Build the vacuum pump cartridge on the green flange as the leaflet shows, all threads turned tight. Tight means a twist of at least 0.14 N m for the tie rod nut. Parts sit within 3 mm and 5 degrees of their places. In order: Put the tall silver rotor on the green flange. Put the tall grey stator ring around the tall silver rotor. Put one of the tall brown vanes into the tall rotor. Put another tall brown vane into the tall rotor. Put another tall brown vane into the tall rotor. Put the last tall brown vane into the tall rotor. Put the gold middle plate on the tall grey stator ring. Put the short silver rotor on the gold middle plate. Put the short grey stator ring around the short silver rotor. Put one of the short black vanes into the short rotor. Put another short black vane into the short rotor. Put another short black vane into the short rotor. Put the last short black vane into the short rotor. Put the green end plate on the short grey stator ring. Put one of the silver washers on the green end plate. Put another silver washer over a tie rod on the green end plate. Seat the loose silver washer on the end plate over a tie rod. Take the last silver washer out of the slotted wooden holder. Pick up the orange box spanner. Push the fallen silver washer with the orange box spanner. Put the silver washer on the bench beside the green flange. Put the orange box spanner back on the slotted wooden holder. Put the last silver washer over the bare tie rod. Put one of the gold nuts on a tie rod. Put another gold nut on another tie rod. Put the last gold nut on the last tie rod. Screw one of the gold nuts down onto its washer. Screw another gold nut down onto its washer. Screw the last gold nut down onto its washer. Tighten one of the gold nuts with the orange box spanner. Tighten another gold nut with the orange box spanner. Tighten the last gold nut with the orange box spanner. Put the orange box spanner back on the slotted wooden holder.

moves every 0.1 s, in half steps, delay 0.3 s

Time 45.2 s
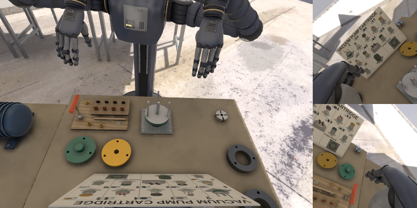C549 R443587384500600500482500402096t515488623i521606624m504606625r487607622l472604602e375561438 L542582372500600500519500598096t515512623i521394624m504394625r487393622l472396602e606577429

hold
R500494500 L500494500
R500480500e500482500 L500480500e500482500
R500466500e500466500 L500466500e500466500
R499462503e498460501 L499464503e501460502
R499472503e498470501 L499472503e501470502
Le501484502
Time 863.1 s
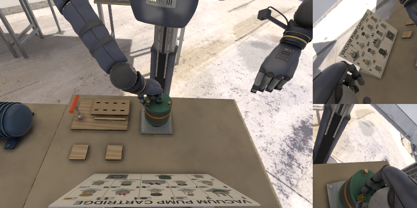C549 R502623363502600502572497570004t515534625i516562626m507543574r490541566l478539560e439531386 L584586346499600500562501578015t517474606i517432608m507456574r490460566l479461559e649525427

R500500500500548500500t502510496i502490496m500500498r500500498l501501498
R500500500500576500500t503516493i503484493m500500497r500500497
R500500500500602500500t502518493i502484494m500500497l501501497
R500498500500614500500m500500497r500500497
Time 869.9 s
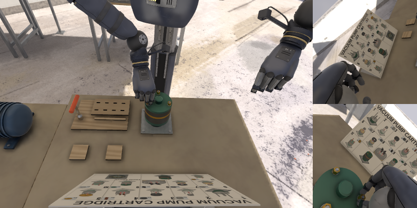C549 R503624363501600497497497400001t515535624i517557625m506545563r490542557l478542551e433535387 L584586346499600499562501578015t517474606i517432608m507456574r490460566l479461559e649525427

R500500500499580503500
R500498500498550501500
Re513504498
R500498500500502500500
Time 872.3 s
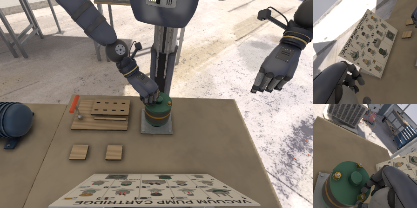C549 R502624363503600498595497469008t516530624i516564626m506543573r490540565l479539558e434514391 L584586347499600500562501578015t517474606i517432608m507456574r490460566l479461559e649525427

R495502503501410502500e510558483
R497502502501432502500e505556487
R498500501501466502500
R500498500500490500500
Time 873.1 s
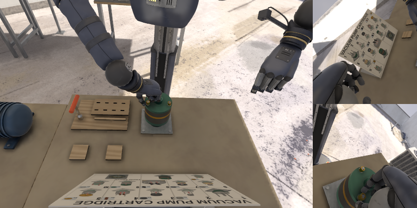C549 R502624363502600502581497558008t516530624i516564626m507543574r490540566l479539560e440526386 L584586347499600499562501578015t517474606i517432608m507456574r490460566l479461559e649525427

R499500503500506500500t500505500i501493500e484512501
R498500501500508500500t500505500i500498499e485506503
R498500501500524500500t501503499i501494498e471506507
R498500501500544500500t501509497i502487496m500500498r500500498l500501498e454504514
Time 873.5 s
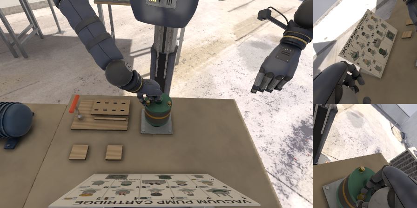C549 R502624363502600502583497556003t515534625i515560626m507543574r490540566l479539560e438527387 L584586346499600500562501578015t517474606i517432608m507456574r490460566l479461559e649525427

R500500500500572500500t502515494i503481493m500500497r500500497l501500497
R500498500500598500500t503517494i503481493m500500497l501501497
R500498500499608498500m500500497r500500497l501501497
R502498499499610498500m500500497r500500497
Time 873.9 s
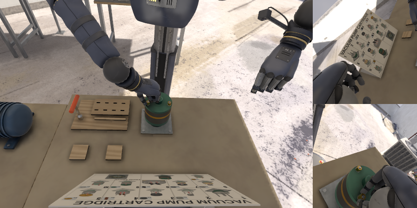C549 R502624364502600501597497525000t514535624i516558626m507543572r490540564l479539558e430526389 L584586346499600500562501578015t517474606i517432608m507456574r490460566l479461559e649525427

R503498498500610500500m500500497r500500497l500500498
R502498496500610500500m500500497r500500497l500500498e539478493
R501498497498610501500e507528488
R500498500498610501500i503485494m500500497r500501497l500501498e484574484
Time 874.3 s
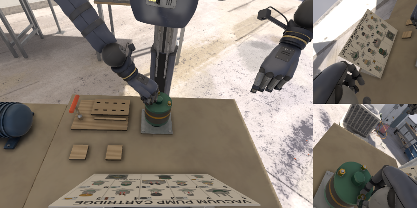C549 R503624364504600499589497455001t515535624i516557626m507543569r490540561l479540555e434514391 L584586347499600499562501578015t517474606i517432608m507456574r490460566l479461559e649525427

R500500500499608503500e488612482
R500500500501608502500t503520493m500500497l500501498e499638484
R501500502501610502500m500501498r499501499e530630487
R501500502501608502500
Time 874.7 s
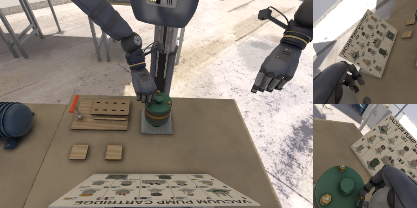C549 R503624363502600497527496404001t514533625i517556626m507544566r490541558l479541553e433528388 L584586347499600499562501578015t517474606i517432608m507456574r490460566l479461559e649525426

R501500502501596502500e569548487
R501498502498578501500t504519493m500501499r500501499
R501498502498544501500
R501498502500514500500
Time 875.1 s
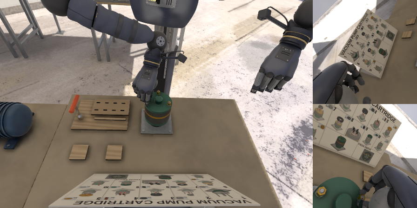C549 R502624363499600498449498414001t514535624i517557626m507544564r490542557l478541551e442548385 L584586346499600499562501578015t517474606i517432608m507456574r490460566l479461559e649525427

hold
R500498500500500500500
Rt503514495i501487495
R500498500500498500500t501505499i500496499
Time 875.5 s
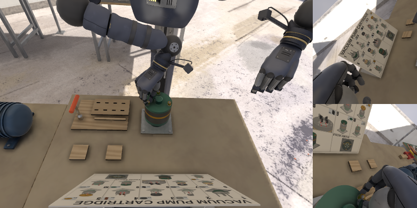C549 R502624363498600498427497432001t515535624i517557626m507545563r490543556l478541551e446551385 L584586346499600500562501578015t517474606i517432608m507456574r490460566l479461559e649525427

R500498500500492500500t500499500i500501500
R498498501500476500500t500498500i500502500e487478499
R498500501500456500500t500497500i500503500
R498500501500428500500t500496500i500504500
